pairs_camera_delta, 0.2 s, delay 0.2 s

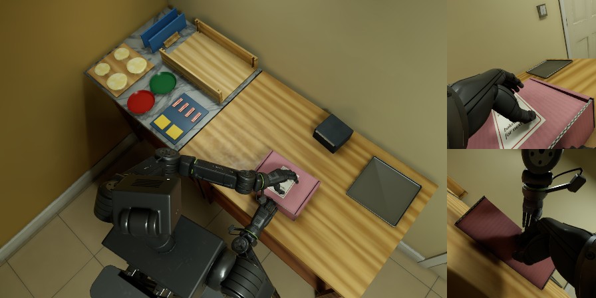R 174 222 1368, 50 -32 81, 30 -81 -51, 14, tips 13 26 105, 17 52 105, 3 52 105, -10 53 102, -24 55 92. L 252 146 1336, 57 48 67, -73 66 16, 53, tips 14 -8 104, 18 -74 105, 3 -73 105, -10 -74 103, -23 -74 92. Base. Camera 1382, -7 -44 -90

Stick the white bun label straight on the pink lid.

R: position x=+0 y=+0 z=+0 rotation rx=-0.1 ry=+0.0 rz=+0.0 grip=+1 thumb thumb_x=+0 thumb_y=-1 thumb_z=+0 index index_x=+0 index_y=+0 index_z=+0 middle middle_x=+1 middle_y=+0 middle_z=+0 ring ring_x=+0 ring_y=+0 ring_z=+0 little little_x=+0 little_y=+0 little_z=+0 | L: position x=-5 y=+6 z=+0 rotation rx=+0.0 ry=+0.0 rz=+0.1 grip=+8 thumb thumb_x=-2 thumb_y=+9 thumb_z=+0 index index_x=+0 index_y=-1 index_z=+0 middle middle_x=+0 middle_y=+0 middle_z=+0 ring ring_x=+0 ring_y=+0 ring_z=+0 little little_x=-1 little_y=-1 little_z=+0 | base forward=+0 left=+0 turn_left=+0.0
